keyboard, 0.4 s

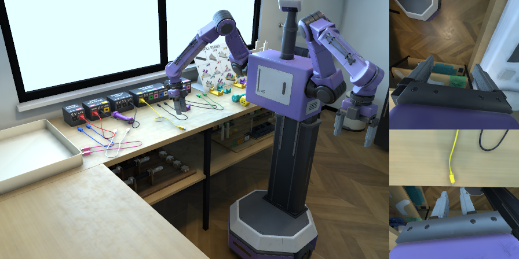R -66 698 1605, 17 98 -12, 60 0 80, 30. L 523 524 996, 0 100 0, 64 0 -77, 94. Base. Camera 801, 0 45 89, 100 0 0

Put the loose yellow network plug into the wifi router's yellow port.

R> f26 s2
